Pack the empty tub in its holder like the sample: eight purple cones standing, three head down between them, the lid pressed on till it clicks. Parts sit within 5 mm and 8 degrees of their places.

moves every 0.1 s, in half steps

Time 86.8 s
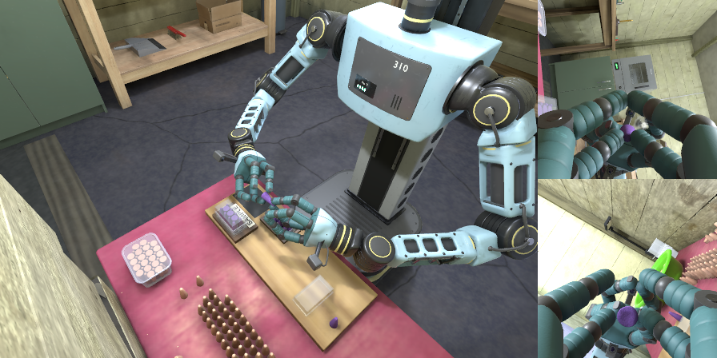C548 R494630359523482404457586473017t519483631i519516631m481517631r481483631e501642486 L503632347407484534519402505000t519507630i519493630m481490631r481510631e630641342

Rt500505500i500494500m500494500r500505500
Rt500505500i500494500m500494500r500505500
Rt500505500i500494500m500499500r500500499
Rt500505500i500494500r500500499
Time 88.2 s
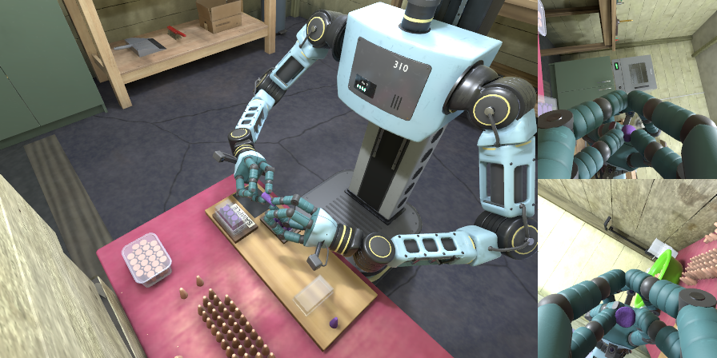C548 R495630359523482404457586473000t519492630i519505630m481513631r481484631e501642485 L503632347407484534519402505000t519507630i519493630m481490631r481510631e630641342

R501498502 Lt500509501i500492501m500495500r500505500
Lt500510501i500490501m500493500r500507500
hold
Lt500503500
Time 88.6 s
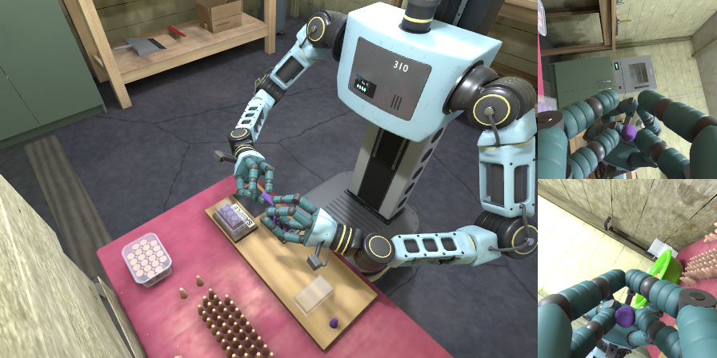C548 R494630359523482404457586473000t519492630i519505630m481513631r481484631e501642485 L503632347407484534519402505016t519516631i519485631m481484631r481516631e630641342

hold
hold
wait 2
L508500493
L519502481
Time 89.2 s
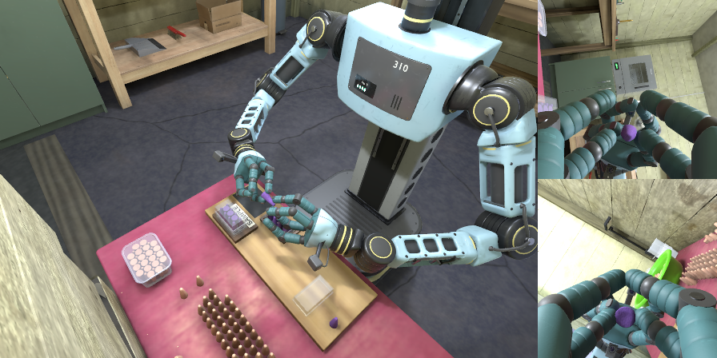C548 R494630359523482404457586473000t519492630i519505630m481513631r481484631e501642485 L504632347407484534519402505018t519517631i519483631m481483631r481517631e630641342

R503500501501498504500 L532504463497500499500
R503502501503496508500 L540504452490502495500
R505504502505492515500 L542506449480504490500
R508506504509486525500 L537506453469508485500
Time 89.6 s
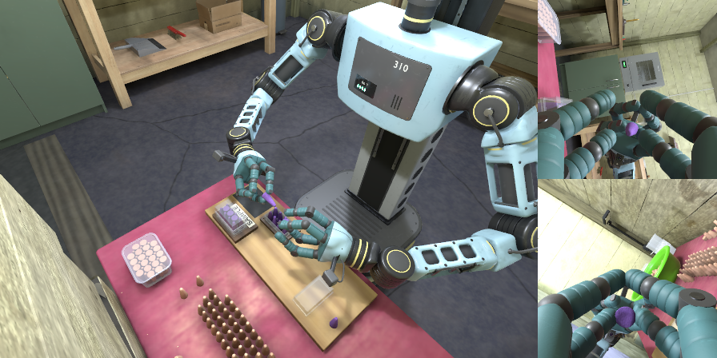C548 R495630359527486405453584474000t519492630i519505630m481513631r481484631e500641485 L510633338407490537515402512018t519517631i519483631m481483631r481517631e635638339

R510508505511482532500 L530506458464508481500
R508510506515480535500 L525508462461508480500
R510510505515478537500 L523510464460508478500
R510510505515478537500 L524512466460510478500
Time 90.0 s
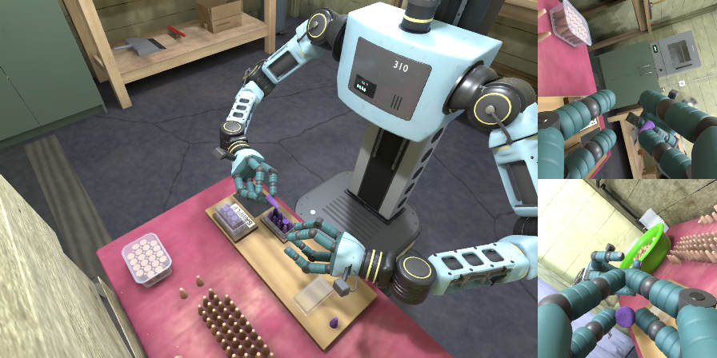C548 R497632359541501409439574474000t519492630i519505630m481513631r481484631e492634485 L515635331410511541504406535018t519517631i519483631m481483631r481517631e638628331

R512510504513478538500 L524512466460510478500
R513510506513478536500 L522512465459510480500
R513512506513478536500 L522512465459508480500
R513512506515478537500 L520514467459508479500
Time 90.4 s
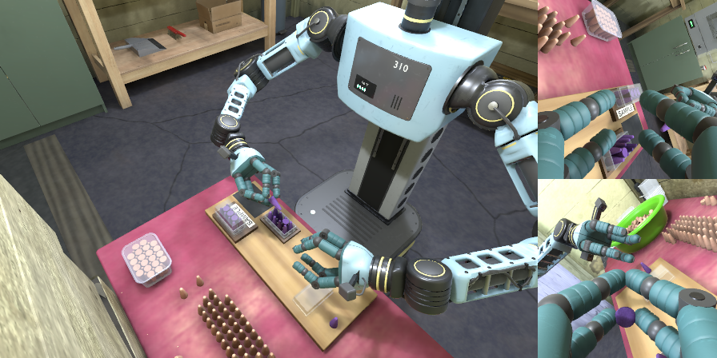C548 R500635360550518415427561470000t519492630i519505630m481513631r481484631e486628483 L519638325415533541496418557018t519517631i519483631m481483631r481517631e639619325

R512512504515480537500 L521514469460508478500
R514512504513480538500 L521516469460510478500
R515512505513478536500 L523516469460510478500
R517512505513478536500e479466476 L521516469459510479500
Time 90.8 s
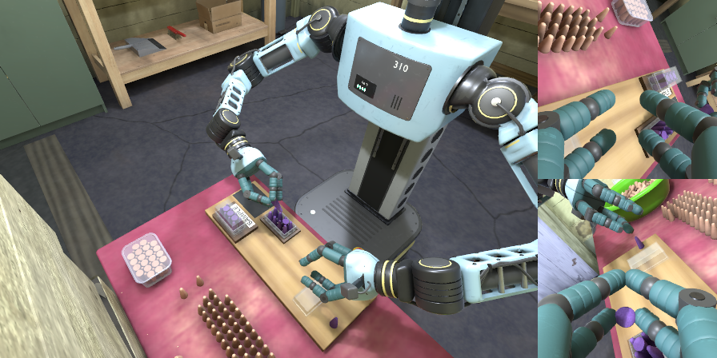C548 R502638361554537425419546464000t519492630i519505630m481513631r481484631e482622479 L523642319423553535490435576018t519517631i519483631m481483631r481517631e639613322

R517512505513478536500 L521516469459508479500
R517514505513480538500 L522516471460508478500
R515514507515478537500 L522516471460508478500
R515514507515478537500 L520518472461508480500
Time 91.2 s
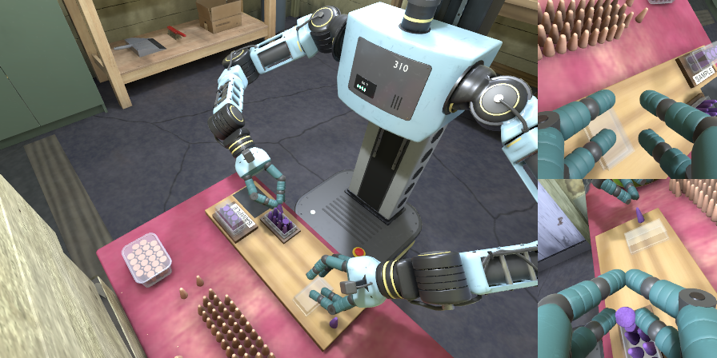C548 R505641362553556436415531457000t519492630i519505630m481513631r481484631e479616474 L526646313432570523487458590018t519517631i519483631m481483631r481517631e638609320

R515516507513478538500 L520518472459510480500
R517516507513480536500 L520518472459510479500
R517516507513480536500 L520520474459510479500
R519516506515480535500 L520520474460508478500
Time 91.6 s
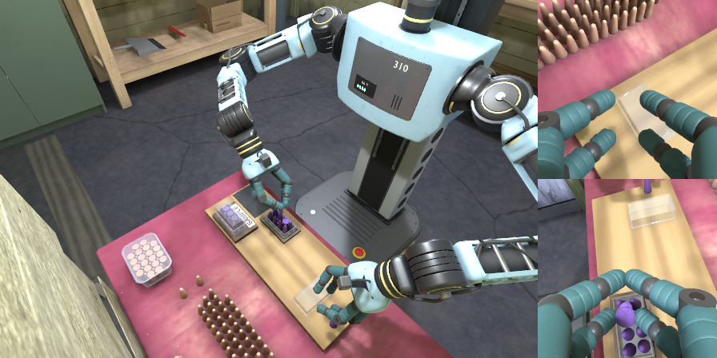C548 R508645363546572447416515448000t519492630i519505630m481513631r481484631e477612469 L530650308443582508489483598018t519517631i519483631m481483631r481517631e637608319

R517518507513478538500 L519518476466506482500
R517518507513478538500 L515512482474506486500
R515516507511482532500 L509508488482504491500
R513512506509486525500
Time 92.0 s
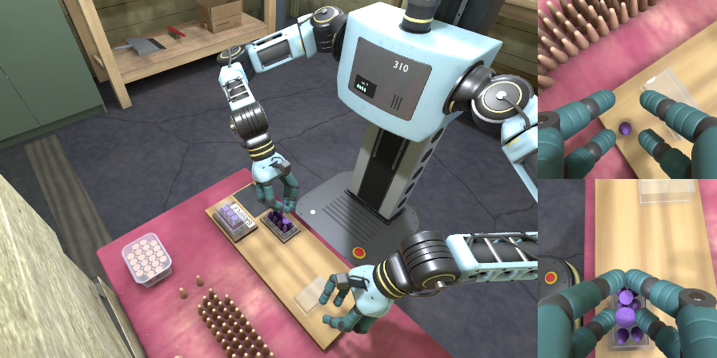C548 R510648364535584459421502438000t519492630i519505630m481513631r481484631e477609463 L533652304450586497492499600018t519517631i519483631m481483631r481517631e636607319

R506506506505492515500
R503502503503496508500
hold
hold
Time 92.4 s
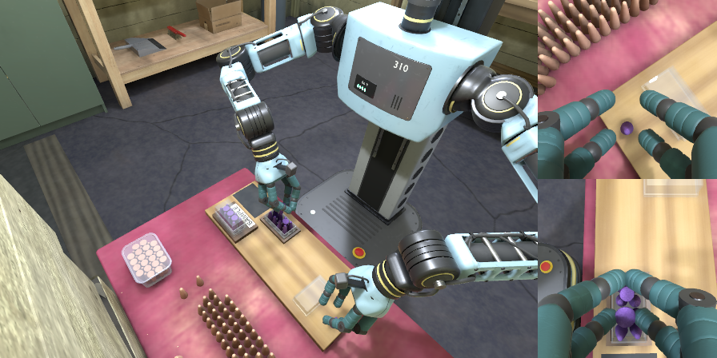C548 R511649365532586461423500436000t519492630i519505630m481513631r481484631e477608461 L533652304450586496492500600018t519517631i519483631m481483631r481517631e636608319

hold
R501508502 L501506502
R501520502 L501518502
R501538502 L501534502
R499548503 L499542503
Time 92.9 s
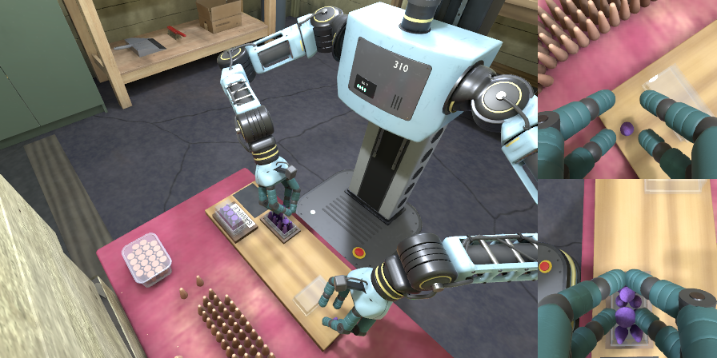C548 R511652365532586461423500436000t519492630i519505630m481513631r481484631e477609461 L533655304450586496492500600018t519517631i519483631m481483631r481517631e636608319

R498546501 L499540503e496508501
R498536501 L501530502
R501520502e501500497 L501516502
Re499496498
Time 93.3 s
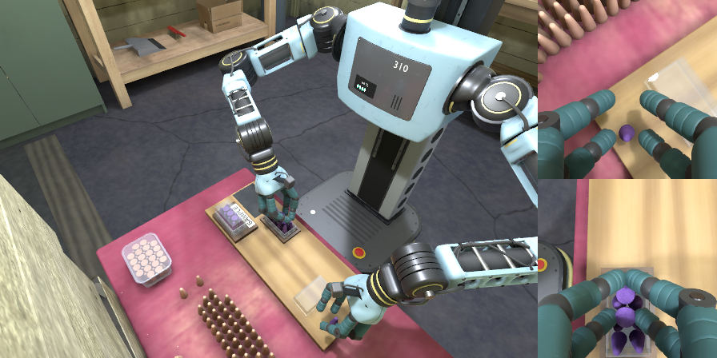C548 R510659364532586461423500436000t519492630i519505630m481513631r481484631e478612461 L532661304450586496492500600018t519517631i519483631m481483631r481517631e635609320

L501500502
hold
hold
hold
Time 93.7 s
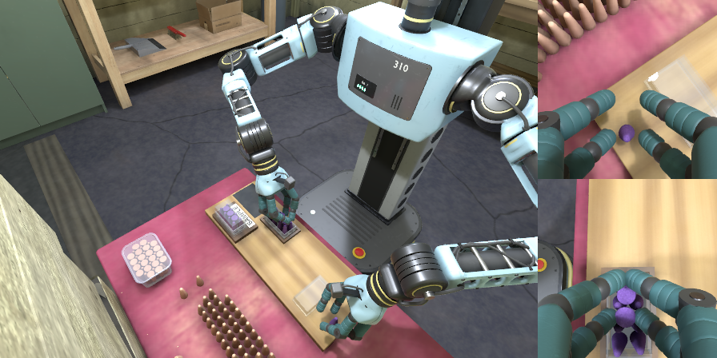C548 R511660365532586461423500436000t519492630i519505630m481513631r481484631e478611461 L532662304450586496492500600018t519517631i519483631m481483631r481517631e635609320

hold
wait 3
Ri500497499 Lt500495500i500505500m500505500r500495500
Rt500497500i500503500m500499499r500501499
Rt500490501i500512501m500506500r500497500 Lt500495500i500505500m500505500r500495500
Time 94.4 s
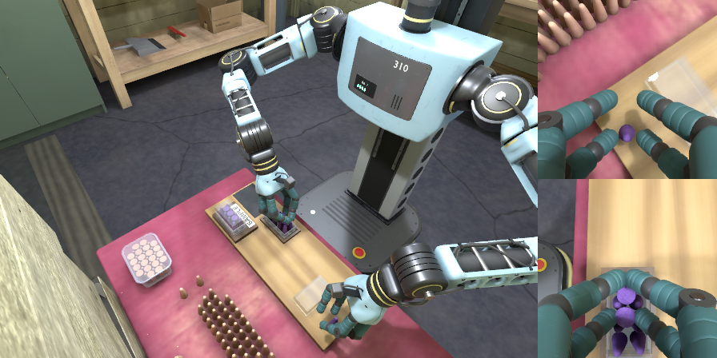C548 R511660364532586461423500436000t519492630i519506631m481513631r481484631e478611461 L532662304450586496492500600012t519514631i519486631m481486631r481514631e635609320

Rt500487501i500516501m500509500r500494500 Lt500495500i500505500m500505500r500495500
Rm500509500r500494500 Lt500495500i500505500m500505500r500495500
Rt500494500i500508500m500505500r500496500 Lt500495500i500505500m500505500r500495500
Lt500495500i500505500m500500499r500500499
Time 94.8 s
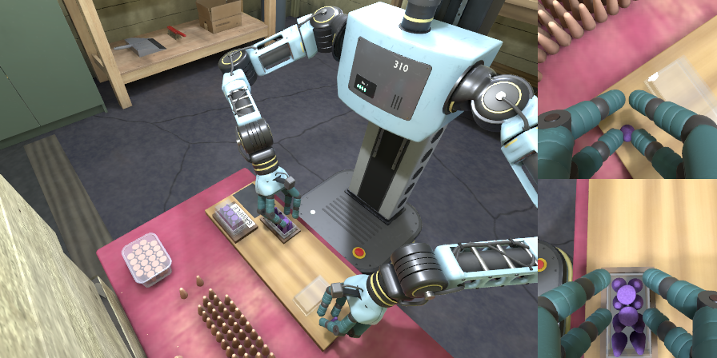C548 R511660365532586461423500436025t519479631i519521632m481522631r481478631e478611461 L532662304450586496492500600001t519508631i519491631m481490632r481511632e635609320

Lt500499500i500502499m500503499r500497499
L499498503t500497498i500506497m500508497r500492497
Lt500494497i500510495m500513495r500487495
R500496500 Lt500494496i500511494m500513494r500487494
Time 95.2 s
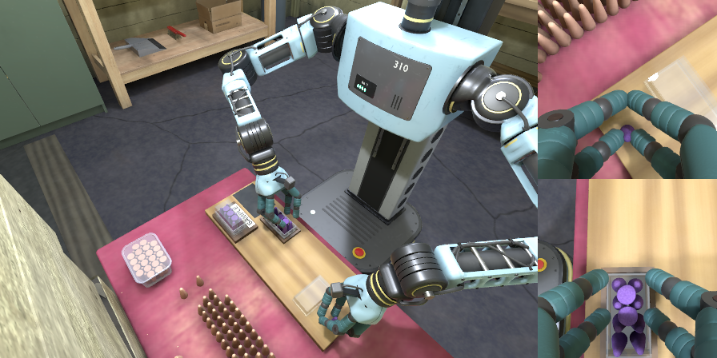C548 R511660364532586461423500436028t519478631i519522631m481522631r481478631e478611461 L532662304450586496492500600000t519506631i519493631m481490631r481510631e635610320

R501492502 Lt500499499i500503499m500505498r500495498
R501482502 L501492502
R499472503499500498500 L501478502t500499500i500502499
R496464501497504492500 L501458502i500502499
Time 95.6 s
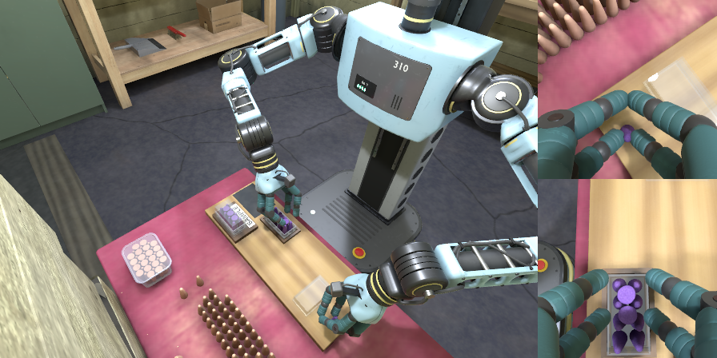C548 R510657364532586461423500436028t519478631i519522631m481522631r481478631e478610461 L532660304450586496492500600000t519507630i519494630m481490631r481510631e635609319

R494462502493510481500 L499442503508498504500
R491466503490516472500 L496434506515496507500t500499499
R486468503488520466500 L492440513526494514500t500498499i500503499
R482472502487522464500 L488450521533494516500
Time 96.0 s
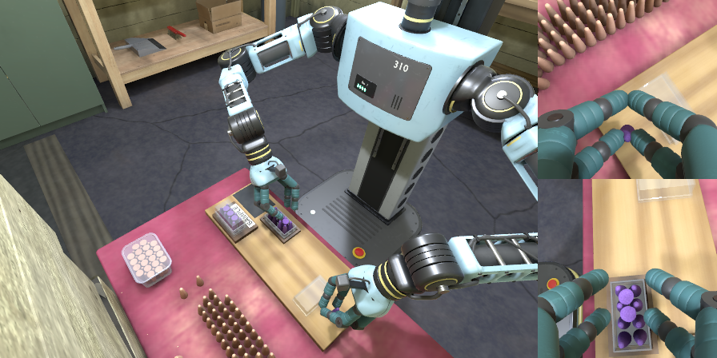C548 R509651364541579454418509443028t519478631i519522631m481522631r481478631e477611466 L532650305446584502490491599000t519507630i519493630m481490631r481510631e636607319

R480474503485522463500 L484464527536492519500
R480476503485520463500 L479472531539492520500
R478476504485520463500 L478478533539492520500
R478476504487520462500 L477480536537492521500
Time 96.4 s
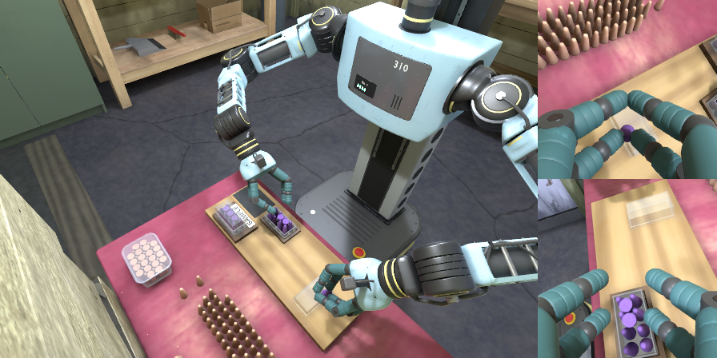C548 R506646364549566443415521451028t519478631i519522631m481522631r481478631e478615473 L528645309438577516488470595000t519507630i519493630m481490631r481510631e637607319

R480476503487522462500 L477484538537492521500
R478478504487522464500 L477484538537492521500
R478478504485522465500 L477484538539492520500
R478480504485522465500 L477486538539492520500
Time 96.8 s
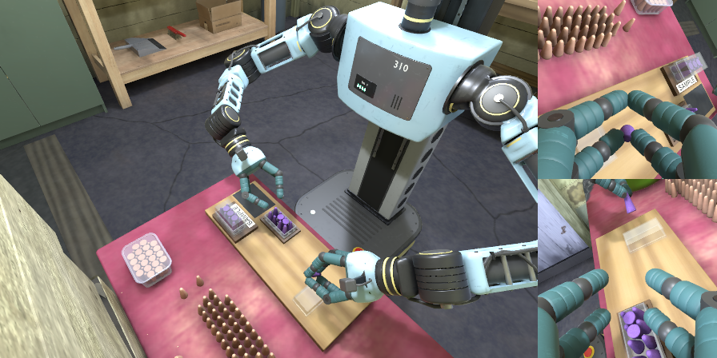C548 R502641364554547430416539461028t519478631i519522631m481522631r481478631e480618479 L523641317427561530488445583000t519507630i519493630m481490631r481510631e638610320

R480480503485522463500 L477486538539490520500
R480480503487520462500 L477486538539490520500
R480480503487520462500 L475486538537492521500
R480480505487522462500 L475486538537492521500
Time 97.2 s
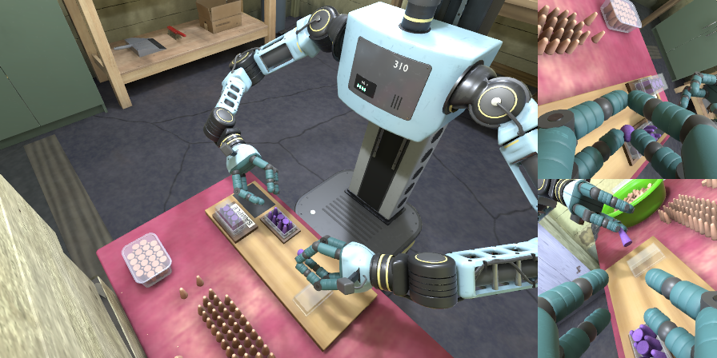C548 R498638364553530421422553467028t519478631i519522631m481522631r481478631e483623484 L520639323419546538491428568000t519507630i519493630m481490631r481510631e638615322

R482482504485522465500e521524522 L475488538537492521500e496534514
R482482504485522465500e523524522 L478488540539492520500
R482482504485520465500e525528517 L477488542539492520500
R482482504487520462500e529532515 L477488542539490520500
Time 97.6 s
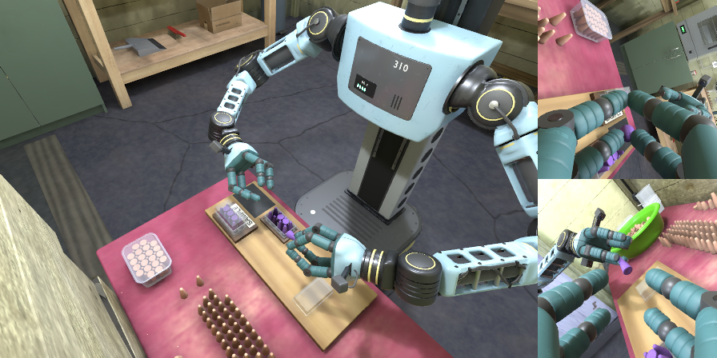C548 R494634365546510412432568472028t519478631i519522631m481522631r481478631e487627488 L514636331412523542499411547000t519507630i519493630m481490631r481510631e637621326

R484482502487522462500e530534513 L477488542537490521500
R487482500485522463500 L476488540537492521500
R492484496485522463500 L475490543537492521500
R499488490485520465500e551550495 L475490543539492520500
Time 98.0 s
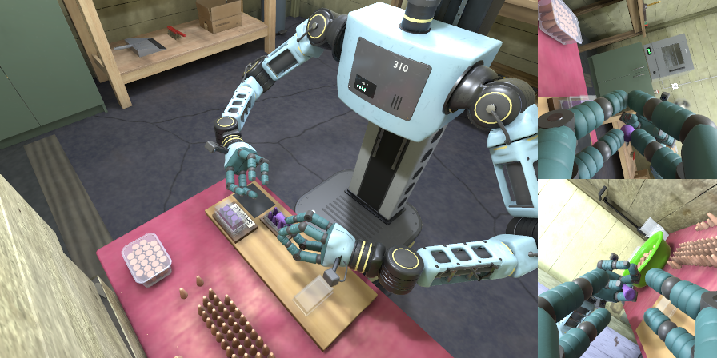C548 R491631365536495407444579474028t519478631i519522631m481522631r481478631e493633490 L510634337409505541508404528000t519507630i519493630m481490631r481510631e635631332

R507494483489518470500e548548487 L473492543537490521500
R515498478492514477500 L474492541534492518500
R523500475 L475494536
R522500477 L479494531510498505500
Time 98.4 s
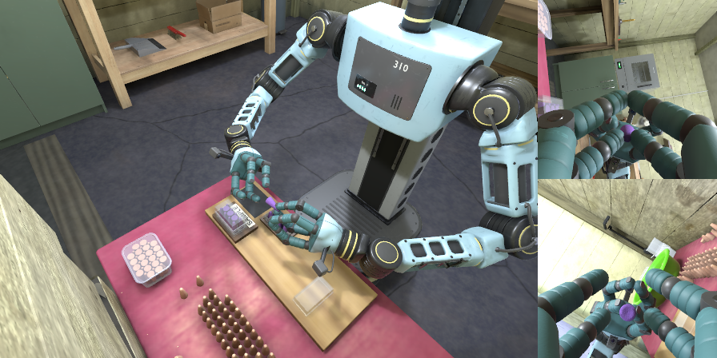C548 R493630361524483404457586474028t519478631i519522631m481522631r481478631e500640487 L505632345407485535518402505000t519507630i519493630m481490631r481510631e631641341

R516500486 L486496520
hold
hold
L503498501
hold
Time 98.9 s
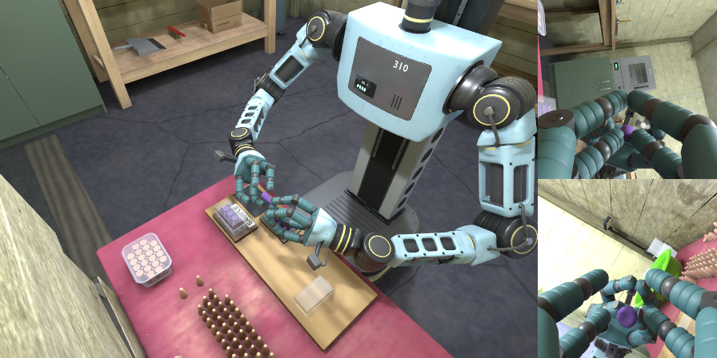C548 R495630359523483404457586474028t519478631i519522631m481522631r481478631e501641486 L503631347407484534519402504000t519507630i519493630m481490631r481510631e629642342

Rt500505500i500494500m500495500r500505500
R500498500
R499498503t500505500m500495500r500505500
Rt500505500i500494500m500495500r500505500
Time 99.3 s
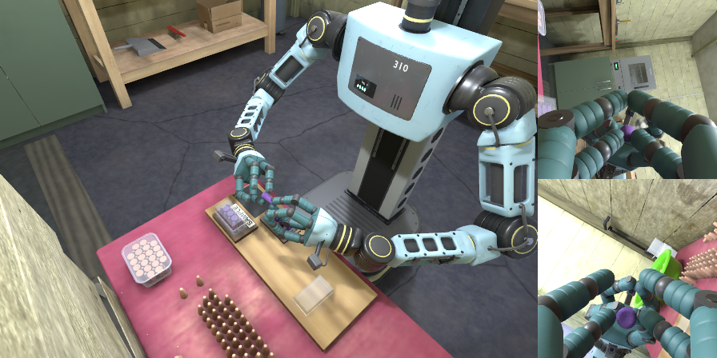C548 R494630359523483404457586474017t519483631i519516631m481517631r481482631e501641486 L503631347407484534519402504000t519507630i519493630m481490631r481510631e630642342

R501498502t500505500i500494500m500495500r500505500
Rt500505500i500494500m500495500r500505500
Rt500505500i500494500m500500499r500500499
Rt500505500i500494500m500501500r500500499
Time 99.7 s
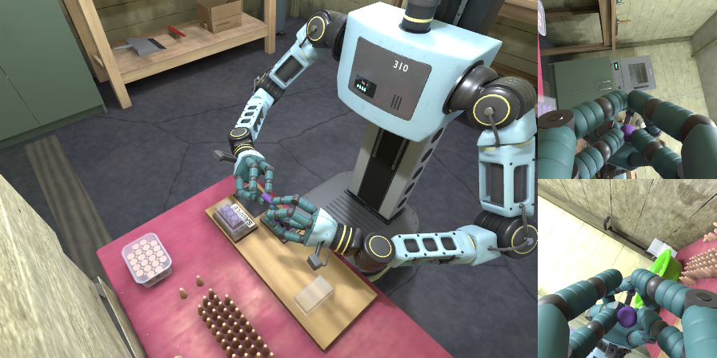C548 R494629359523483404457586474004t519489631i519510631m481515631r481484631e500641486 L503631347407484534519402504000t519507630i519493630m481490631r481510631e630642342

Rt500505500i500494500
Rt500505500
Rt500501499i500497498m500496499r500503499
Rt500504498i500493496m500491497r500508498
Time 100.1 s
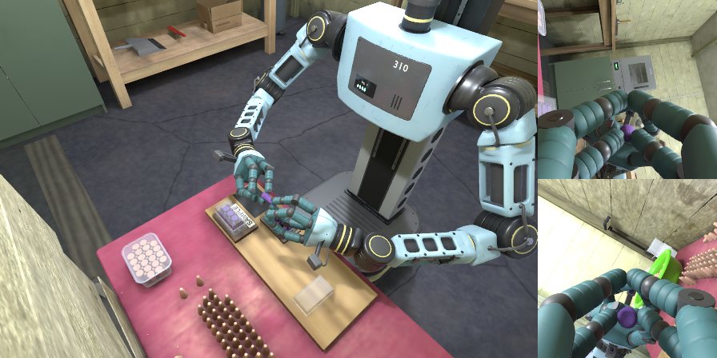C548 R494629359523483404457586474000t519493631i519506631m481515631r481484631e500641486 L503631347407484534519402504000t519507630i519493630m481490631r481510631e630642342

Rt500502498i500495497m500494498r500505499
Ri500496498
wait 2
Lt500499500i500502499m500504498r500496498
Lt500509501i500492501m500495500r500505500
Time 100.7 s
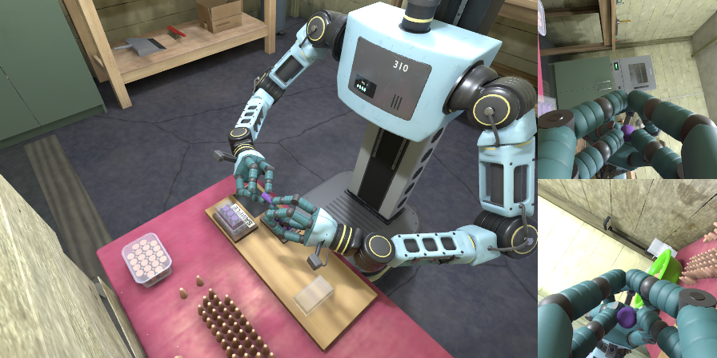C548 R494629359523483404457586474000t519493630i519505631m481515631r481485631e500641486 L503631347407484534519402504000t519507631i519493631m481490631r481510631e630642342

Lt500523502i500477502m500480501r500520501
Lt500528500i500470500m500473500r500527500
Lt500522500
Lt500512499i500486499
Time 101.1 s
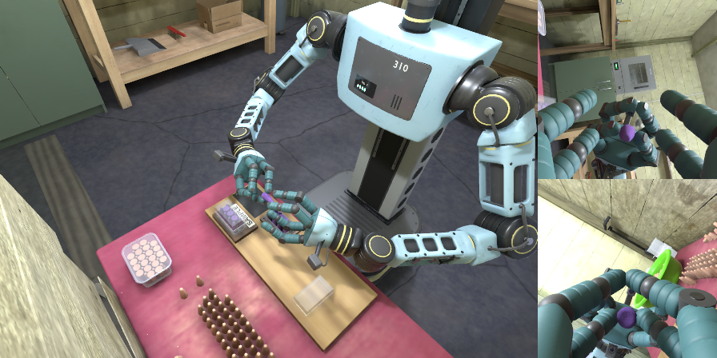C548 R494629359523483404457586474000t519493630i519505631m481514631r481485631e500641486 L503631347407484534519402504049t519533632i519468632m481468632r481532632e630642342

hold
Rt500501499i500497498
hold
Lm500499500
Ri500497499 L503500497
L514500485
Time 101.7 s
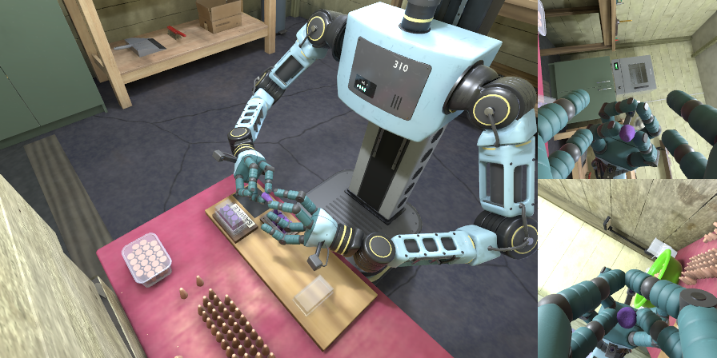C548 R494629359523483404457586474000t519492630i519505630m481514631r481485631e500641486 L503632347407484534519402504060t519538631i519463631m481462631r481538631e630642342

Rt500502500 L524502472497500499500
R503500501502496506500 L532502465493502492500
R503502503505492513500 L532504463487504481500
R504506505508488523500 L529504469482506472500
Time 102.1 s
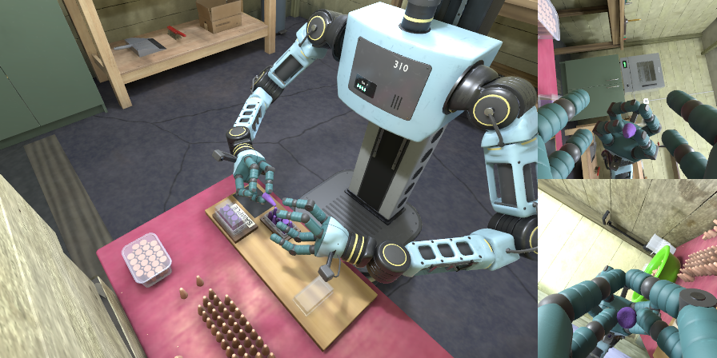C548 R495630359526485405455585474000t519492631i519506630m481514631r481485631e499640486 L508632342407489536514401508060t519538631i519463631m481462631r481538631e634638339

R506508506511484530500t500502499 L524506472480508467500
R507510508513480536500 L521508476479508465500
R507510508513478536500 L519510476477508464500
R507510508513478536500 L520512478477508464500
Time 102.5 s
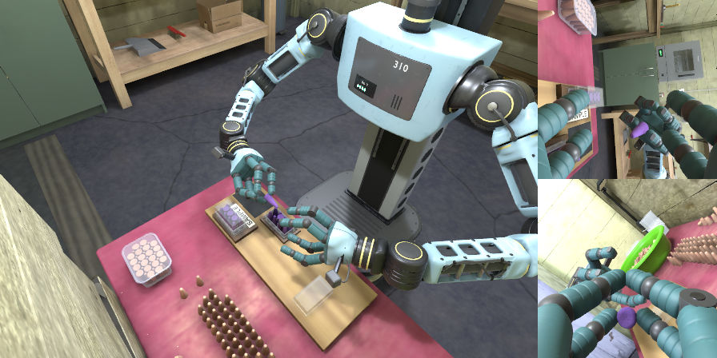C548 R496632360538498408441577474000t519492630i519506630m481514631r481485631e492634485 L512634337409514540494402520060t519538631i519462631m481462631r481538631e637623327

R510510509513478538500 L520512478477508464500
R510510509513478538500 L519514481477508464500
R510512509515478537500 L517516481476508462500
R509512507515480535500 L515518482476508462500
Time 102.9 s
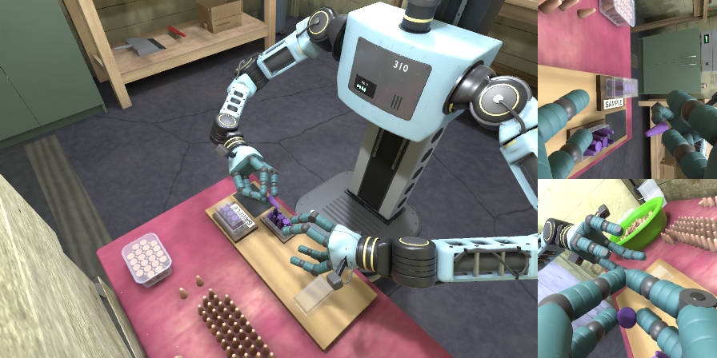C548 R498635362550517415428562470000t519492630i519506630m481514631r481485631e487627484 L515638333419542540472411537060t519538631i519462631m481462631r481538631e636612321

R511512507513480538500 L515518482476508462500
R512512509513478538500 L515518482477508464500
R513512508513478538500e476464479 L513518483477508464500
R512512509515478535500 L513520483477506464500
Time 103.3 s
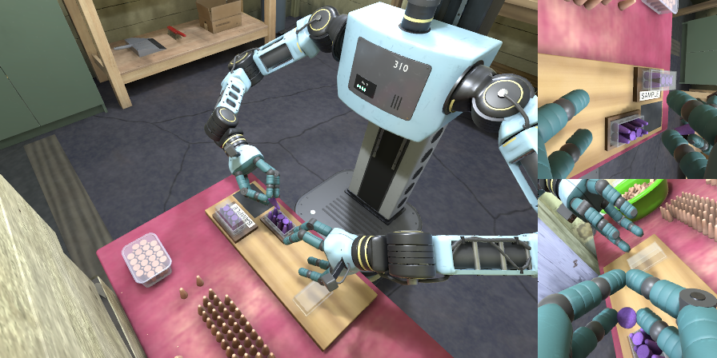C548 R500637363554534423420549466000t519492630i519506630m481514631r481485631e482622481 L518642330431562537458424549060t519538631i519462631m481462631r481538631e632609318

R512512509515480535500 L514518485477506464500
R513514508513478536500 L514518485477508464500
R515514507513478538500 L514518485476508462500
R515516507513478538500 L512520485476508462500
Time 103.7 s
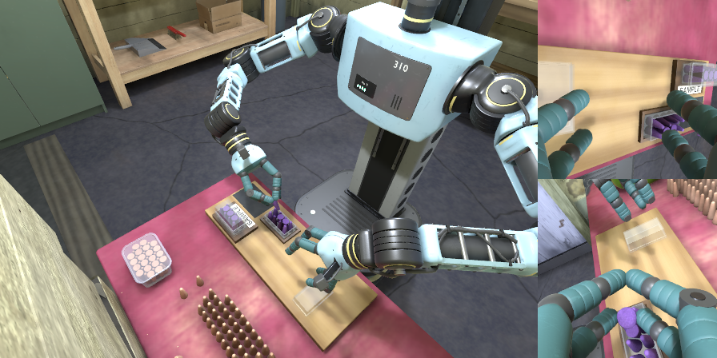C548 R503641364553554435415532457000t519492630i519506630m481514631r481485631e479616477 L521647326451583528444445562060t519538631i519462631m481462631r481538631e625607317

R514516510513480538500 L512520485477508464500
R514516510513480536500 L512520485477508464500e447488493
R516514509515480535500 L514520485477508464500
R516516509515478535500 L514520485475508464500
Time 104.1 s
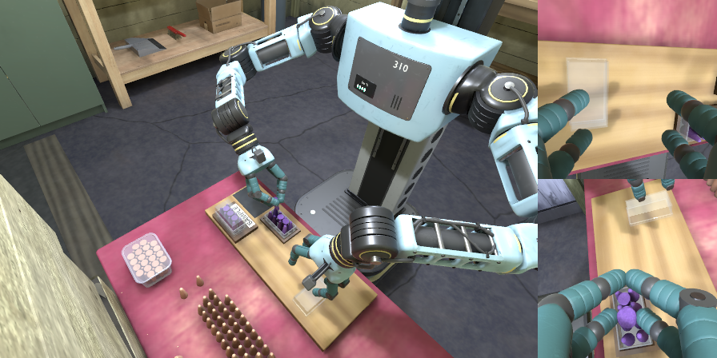C548 R505644366547571447416517449000t519492630i519506630m481514631r481485631e477613472 L523651323472594517437468571060t519538631i519462631m481462631r481538631e616606315

R516518509515478537500 L512520487477508464500
R515518512513478538500 L512520487477508464500
R514516510512480534500 L511518488477506466500
R510514509509484526500 L509514490482506472500
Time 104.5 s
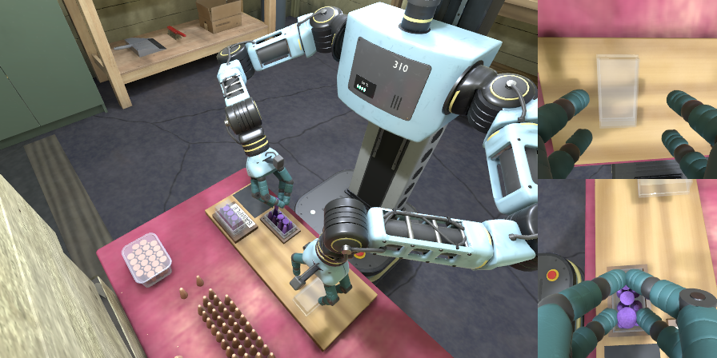C548 R507648368537582457420505440000t519492630i519506630m481514631r481485631e476609467 L526654320491599506436490576060t519538631i519462631m481462631r481538631e607605316

R506510506507490519500 L506510494487504481500
L503504497492502490500
R503500503
hold
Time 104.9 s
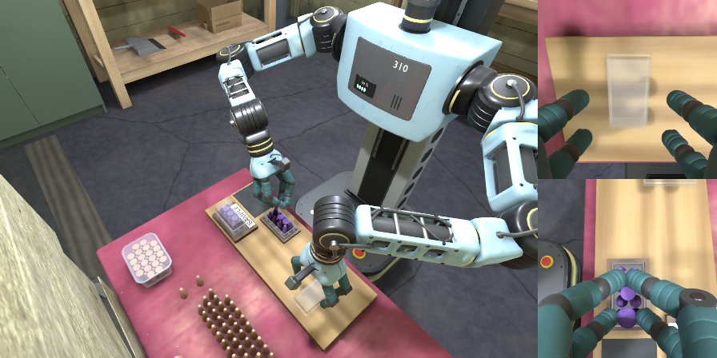C548 R508649368532586461423500436000t519492630i519506630m481514631r481485631e476608465 L526656319500600500437500578060t519538631i519462631m481462631r481538631e603604316

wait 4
L501500502
L501502502
hold
hold
hold
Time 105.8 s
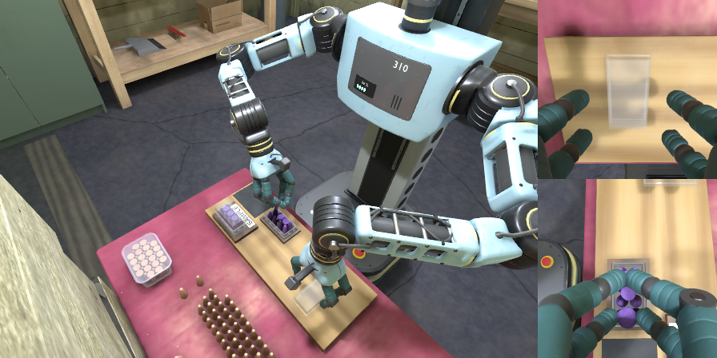C548 R508649368532586461423500436000t519492630i519506630m481514631r481485631e476608465 L526656319500600500437500578060t519538631i519462631m481462631r481538631e603604316

R503508501 L501510502
R503520501 L501522502
R502538499e504510499 L501544502
R502550499e505512496 L500556500
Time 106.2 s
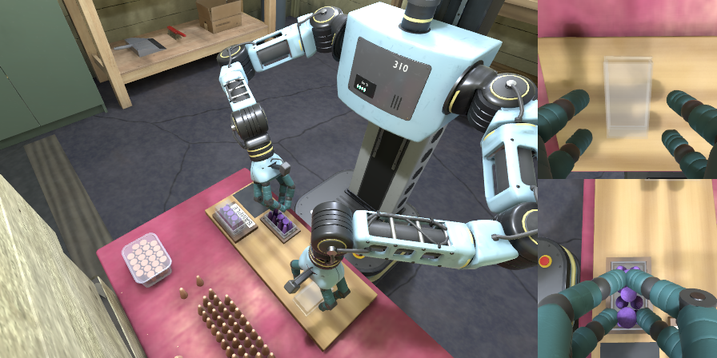C548 R508654368532586461423500436000t519492630i519506630m481514631r481485631e476609465 L526661319500600500437500578060t519538631i519462631m481462631r481538631e603606317

R500546500 L500554500
R501536502 L500540500
R501520502 L501522502
hold
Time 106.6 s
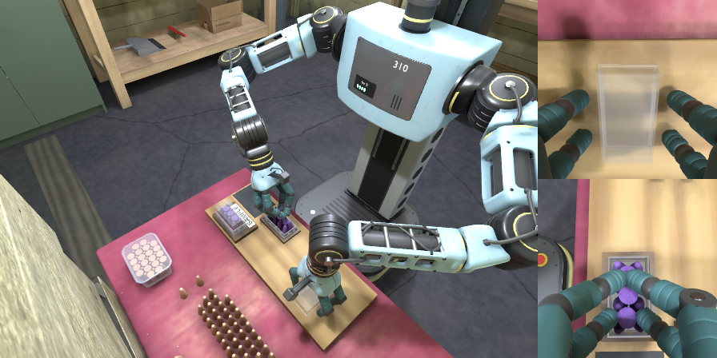C548 R508660368532586461423500436000t519492630i519506630m481514631r481485631e477611465 L526668319500600500437500578060t519538631i519462631m481462631r481538631e603609318

hold
hold
hold
Lt500498500i500502500m500502500r500498500
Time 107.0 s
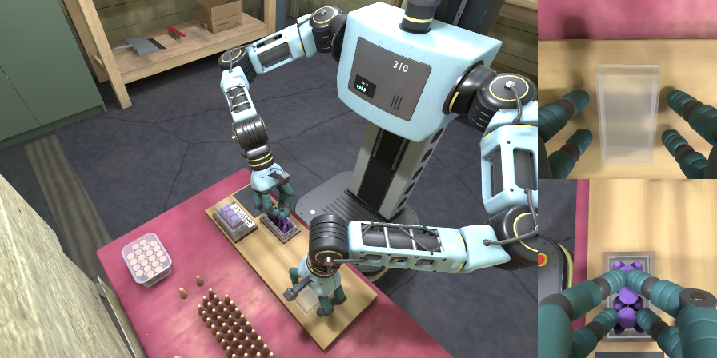C548 R508660368532586461423500436000t519492630i519506630m481514631r481485631e477611465 L526669319500600500437500578060t519538631i519462631m481462631r481538631e603609318

Rt500499500i500499499m500497499r500503499 Lt500491500i500508500m500508500r500492500
Rt500493500i500507500m500502499r500498499 Lt500496500i500506500m500506500r500494500
Rt500487501i500515501m500507500r500494500 Lt500495500i500505500m500505500r500495500
Rt500487501i500516501m500507500r500494500 Lt500495500i500505500m500505500r500495500
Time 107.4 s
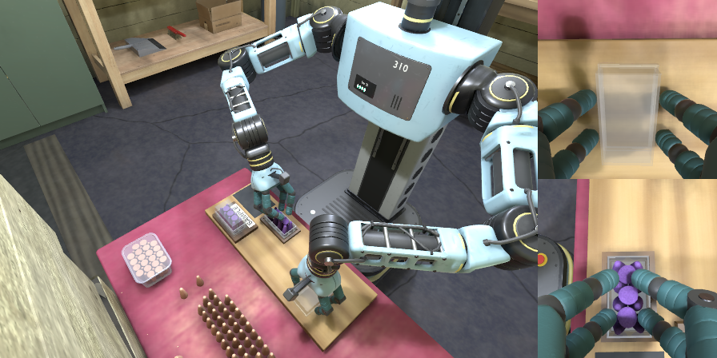C548 R508660368532586461423500436009t519486631i519511631m481517631r481483631e477611465 L526668319500600500437500578049t519533631i519468631m481468631r481532631e603609318

Rr500495500 Li500505500m500505500r500495500
Rt500497500r500497500 Lt500499500i500502500m500501500r500499500
Ri500502500 Lt500496499i500507499m500507499r500494499
Lt500493498i500512497m500511497r500489497
Lt500492498i500513497m500512497r500487497
hold
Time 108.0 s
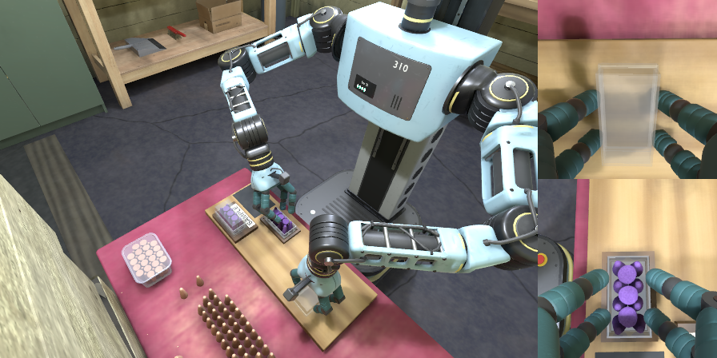C548 R508660368532586461423500436028t519478631i519522631m481522631r481478631e477611465 L526668319500600500437500578038t519527630i519473631m481473631r481527631e603609318

Lr500489498
hold
R501492502
R501482502
R499460504 L501486502
R495436510 L501468502
